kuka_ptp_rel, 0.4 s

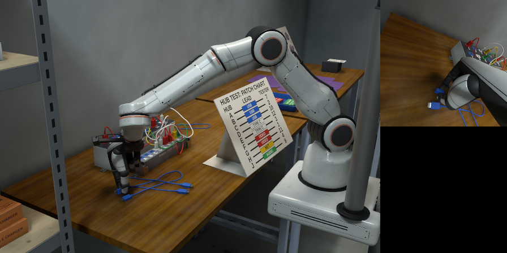R joints -43 36 87 -55 66 78, 603 375 901, -9 5 -99, 84 -54 -11, 0, tips 20 47 176, 24 74 175, 9 62 98, -14 57 88, -30 57 79. Torso joints 507. Base. Camera -199 1270 1560, 49 -80 -36, -85 -52 1

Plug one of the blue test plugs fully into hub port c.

PTP_REL {A1 0.00, A2 -0.60, A3 -0.22, A4 0.07, A5 0.80, A6 -0.86}
SET_thumb({thumb_x -0.9, thumb_y 0.9, thumb_z 0.7})
SET_index({index_x 1.1, index_y -2.4, index_z -0.7})
SET_middle({middle_x 0.0, middle_y 0.3, middle_z -4.8})
SET_ring({ring_x -0.4, ring_y 1.0, ring_z -4.8})
SET_little({little_x -0.7, little_y 1.2, little_z -3.8})
